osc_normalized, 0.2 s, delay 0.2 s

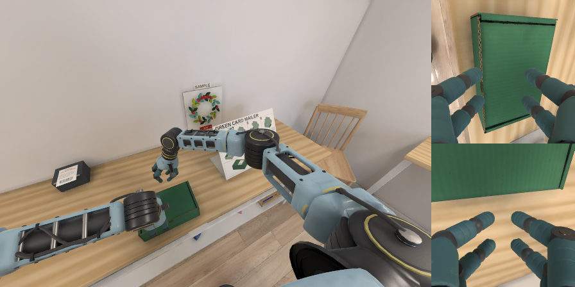R 592 -23 934, 12 33 -94, 0 94 33, 17, tips 18 -17 131, 19 17 131, -19 17 131, -19 -17 131. L 427 36 945, 41 1 -91, 91 0 41, 46, tips 19 31 131, 19 -31 131, -19 -31 131, -19 31 131. Base. Camera 130 -40 1461, 68 -36 -64, -47 -88 0

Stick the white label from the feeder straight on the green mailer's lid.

[-0.047, -0.031, 0.105, -0.068, 0.006, 0.035, 0.69, 0.000, 0.000, 0.000, 0.000, 0.000, 0.000, 0.000, 0.000, 0.000, 0.000, 0.000, 0.000, 0.073, 0.156, 0.041, 0.018, -0.055, 0.027, 0.17, 0.000, 0.000, 0.000, 0.000, 0.000, 0.000, 0.000, 0.000, 0.000, 0.000, 0.000, 0.000, 0.000, 0.000, 0.000]
